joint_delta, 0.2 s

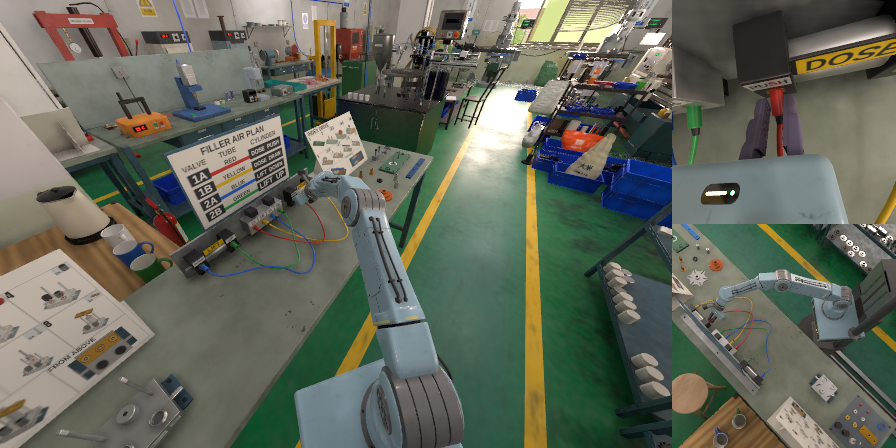R joints 9 67 17 50 -131 -38 -65, 869 60 60, 60 50 -62, 63 -77 -1, 16. Torso joints 496. Camera 20 159 641, 71 -23 -66, -31 -95 0

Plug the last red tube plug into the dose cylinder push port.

R501499501502500499499509
